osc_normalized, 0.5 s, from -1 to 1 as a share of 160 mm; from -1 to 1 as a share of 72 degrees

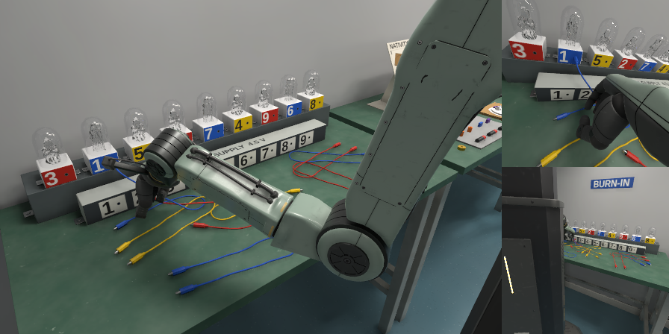R 630 -86 45, 30 17 -94, 49 -87 0, 5, tips 22 39 129, 24 74 131, 8 52 89, -13 48 80. Base. Camera 136 427 554, 34 -79 -51, -92 -39 0

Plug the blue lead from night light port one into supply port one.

[-0.023, -0.012, -0.014, 0.001, -0.006, 0.053, 0.75, 0.000, -0.027, -0.001, -0.002, 0.026, -0.006, 0.000, 0.000, 0.000, 0.000, 0.000, 0.000, 0.000, 0.000, 0.000]
